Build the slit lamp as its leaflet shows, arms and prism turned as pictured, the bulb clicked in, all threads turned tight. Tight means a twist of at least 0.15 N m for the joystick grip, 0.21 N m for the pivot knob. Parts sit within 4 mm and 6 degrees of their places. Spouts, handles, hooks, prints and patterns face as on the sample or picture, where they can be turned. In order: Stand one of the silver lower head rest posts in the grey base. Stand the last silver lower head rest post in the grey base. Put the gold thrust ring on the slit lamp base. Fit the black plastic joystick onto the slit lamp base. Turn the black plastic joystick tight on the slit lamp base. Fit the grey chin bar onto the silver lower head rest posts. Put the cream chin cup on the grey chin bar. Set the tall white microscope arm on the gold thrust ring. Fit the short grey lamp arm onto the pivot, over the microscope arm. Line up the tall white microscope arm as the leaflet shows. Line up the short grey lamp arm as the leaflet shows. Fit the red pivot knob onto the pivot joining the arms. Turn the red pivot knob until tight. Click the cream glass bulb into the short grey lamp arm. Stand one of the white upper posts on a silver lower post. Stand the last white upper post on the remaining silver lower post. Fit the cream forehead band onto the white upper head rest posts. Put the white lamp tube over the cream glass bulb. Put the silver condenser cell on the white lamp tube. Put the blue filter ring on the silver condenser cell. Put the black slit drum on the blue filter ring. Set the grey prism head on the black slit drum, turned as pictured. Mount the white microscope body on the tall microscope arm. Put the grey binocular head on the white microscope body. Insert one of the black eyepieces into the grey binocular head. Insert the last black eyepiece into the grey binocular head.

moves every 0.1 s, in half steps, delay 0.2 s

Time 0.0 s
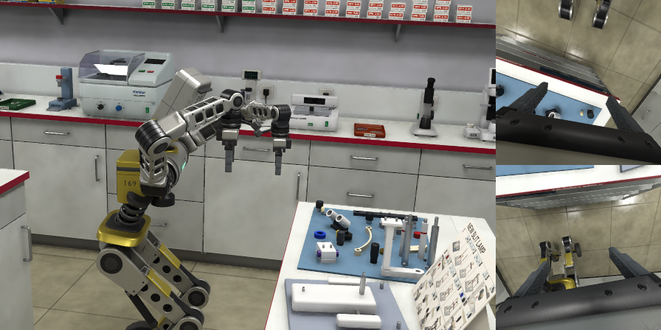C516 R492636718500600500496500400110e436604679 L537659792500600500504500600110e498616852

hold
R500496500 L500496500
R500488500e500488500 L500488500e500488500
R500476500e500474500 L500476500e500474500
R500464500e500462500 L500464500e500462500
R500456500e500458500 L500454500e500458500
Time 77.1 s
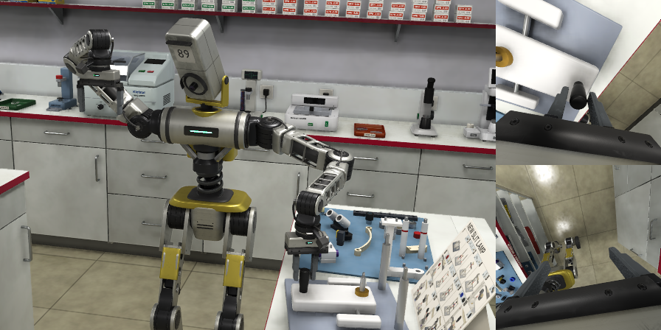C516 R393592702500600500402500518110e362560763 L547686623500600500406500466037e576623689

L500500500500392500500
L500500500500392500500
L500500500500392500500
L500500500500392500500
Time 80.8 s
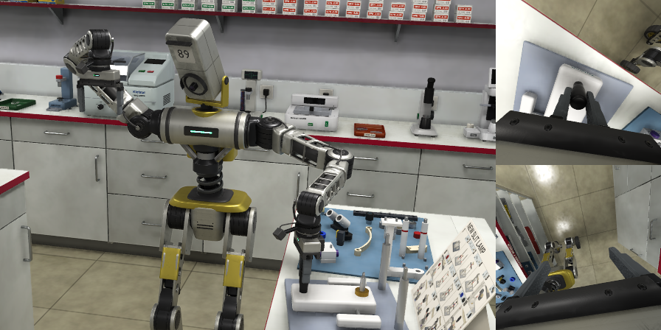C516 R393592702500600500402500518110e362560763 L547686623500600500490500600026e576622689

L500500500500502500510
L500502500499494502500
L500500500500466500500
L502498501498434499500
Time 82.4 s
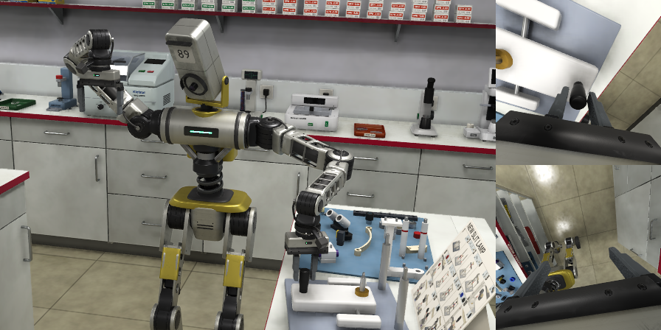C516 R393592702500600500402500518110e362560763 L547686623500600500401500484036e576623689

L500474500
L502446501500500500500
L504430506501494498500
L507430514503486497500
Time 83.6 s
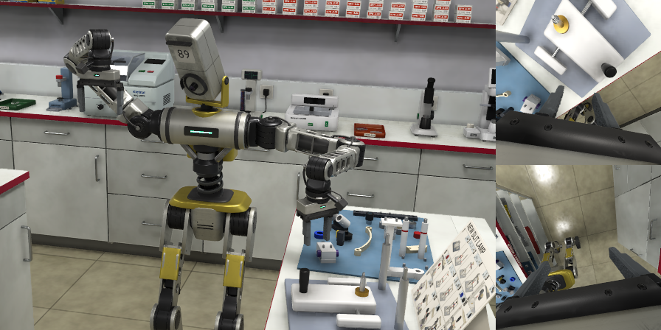C516 R393592702500600500402500518110e362560763 L559665643506599509414510449058e589615704

L546508585508464491500
L546510585508464491500
L546512585507464488500
L546512585507464488500
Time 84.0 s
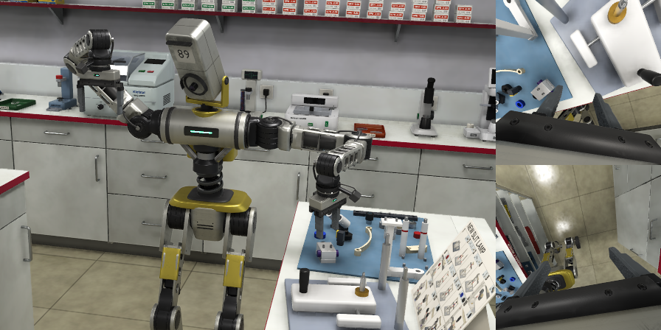C516 R393592702500600500402500518110e362560763 L569666662509598517432518429058e596613720

L546512585507464490500
L546512585507466490500e512490575
L546514585507466488500
L546514585507466488500
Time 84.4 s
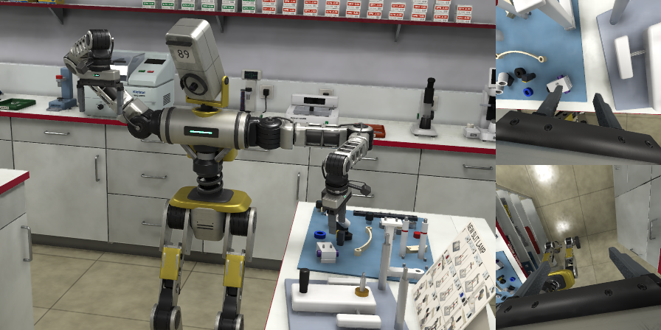C516 R393592702500600500402500518110e362560763 L579669680512596524455527415058e599610736

L545514587506464485500
L546514585506464485500
L546516585506466485500e489484567
L546518585506466485500e486484568
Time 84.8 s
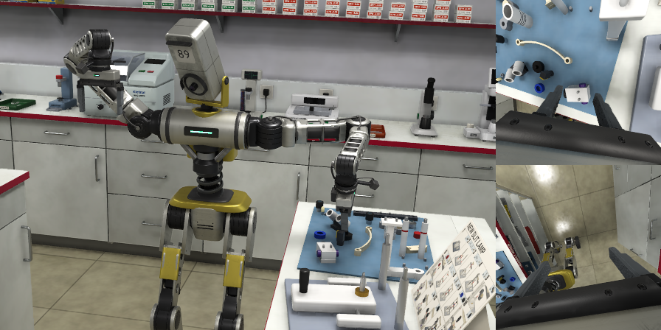C516 R393592702500600500402500518110e362560763 L589672699514594531481533408058e599606752

L544516584504466485500e483484560
L546516585504466485500e480478557
L545516587504466485500e478480551
L547514588507466483500e478484551
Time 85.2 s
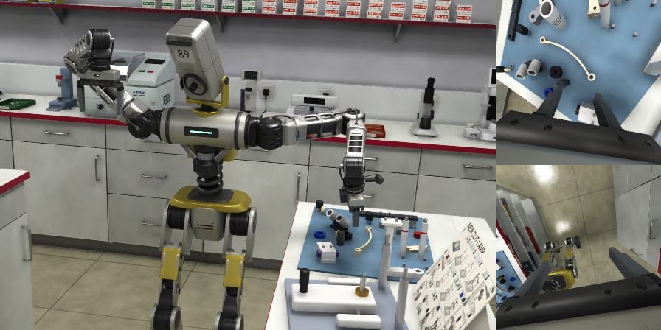C516 R393592702500600500402500518110e362560763 L599676717515591539509538408058e595602766

L545512587505468483500e477488549
L546512585505468483500
L545510587505468483500
L545510587505468483500
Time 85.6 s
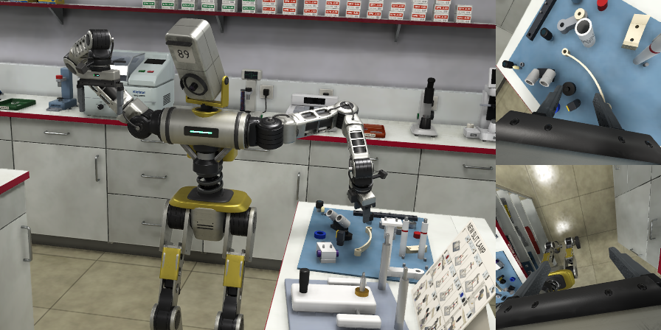C516 R393592702500600500402500518110e362560763 L609679736515588546536538415058e590599776

L545510587504468480500e478492532
L547508588504468480500e482502527
L547508588506468481500e487488516
L545508587506468481500e493464495
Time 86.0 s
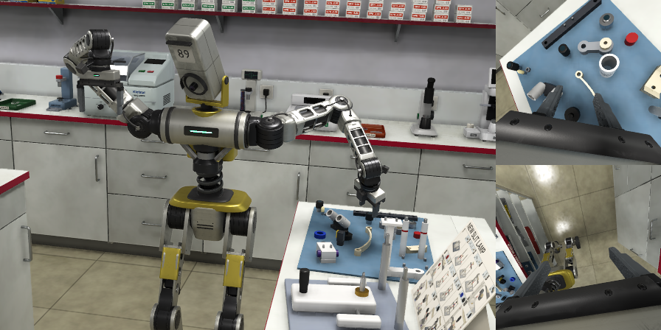C516 R393592702500600500402500518110e362560763 L619681755515584552560534428058e585597783

L545506587507468479500e502454475
L546504585505470478500e505464474
L548506586505470478500e509480473
L547508588505470478500e509498484
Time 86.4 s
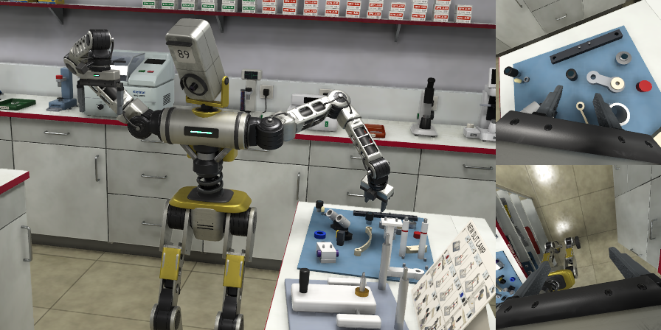C516 R393592702500600500402500518110e362560763 L629682774514579559580527446058e585589779

L547508588506470476500e508516497
L544512584506472476500e506530507
L540516578507474479500
L536522568506476481500
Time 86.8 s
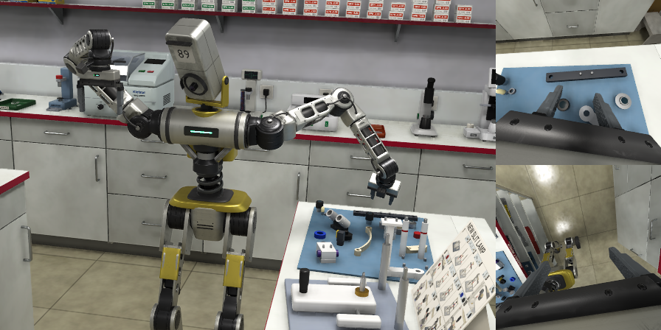C516 R393592702500600500402500518110e362560763 L639684792512575565593513467058e587592778

L527528549504482485500
L516530529503488488500e507544505
L508524512e501532507
L500514504
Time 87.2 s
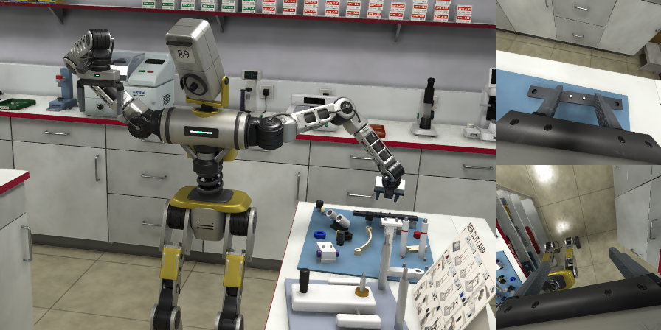C516 R393592702500600500402500518110e362560763 L646689805511571570598502483058e589601778

hold
L498504499
L500502500
hold
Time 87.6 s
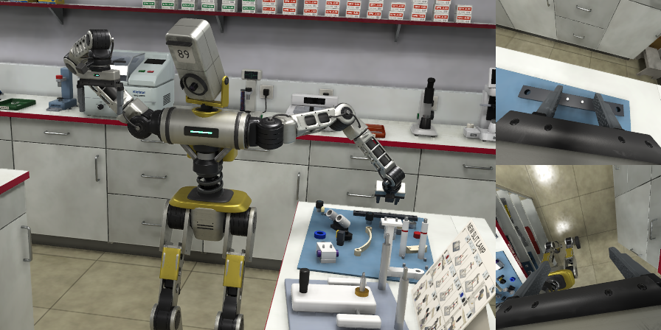C516 R393592702500600500402500518110e362560763 L646692806511570570599500484058e589603778

hold
hold
L500514500500498500500
L500526500
L501532498
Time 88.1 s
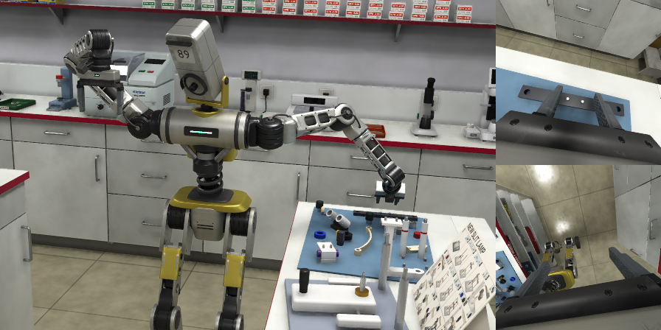C516 R393592702500600500402500518110e362560763 L646692806511570570599501484058e590604778

L500532500499500497500
L500532500
L500528500500500500500e500530504
L501518498e495524507
